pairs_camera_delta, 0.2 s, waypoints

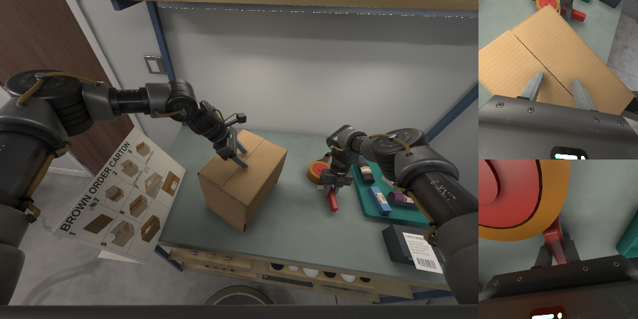R 398 155 811, -3 85 52, 100 7 -6, 22. L 17 -7 646, 58 53 62, 1 76 -65, 56. Base. Head 0 49. Camera 1584, 0 -65 -76

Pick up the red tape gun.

R: position x=+0 y=-3 z=-3 rotation rx=-0.1 ry=+0.0 rz=+0.0 grip=-22 | L: position x=-1 y=+3 z=+4 rotation rx=+0.0 ry=-0.3 rz=+0.2 grip=+1 | base forward=+0 left=+0 turn_left=+0.0
